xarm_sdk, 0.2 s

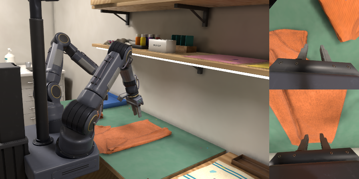R 543 53 116, 29 -1 -96, 1 100 -1, 35. L 410 269 94, -2 -2 -100, 65 76 -3, 37. Base. Camera -308 -1040 615, 58 78 -24, 80 -59 4
right.set_servo_cartesian([543.1, 52.6, 115.5, -179.6, 16.9, 179.8])
right.set_gripper_position(269)
left.set_servo_cartesian([410.1, 268.6, 93.7, -178.5, -0.1, 139.6])
left.set_gripper_position(287)
base.move(0.0, 0.0, 0.0)

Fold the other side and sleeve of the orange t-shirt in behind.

right.set_servo_cartesian([575.5, 85.6, 105.8, -178.9, 17.9, 180.0])
left.set_servo_cartesian([401.4, 252.8, 85.1, -178.2, 0.0, 139.6])
base.move(0.1, 0.0, 0.0)
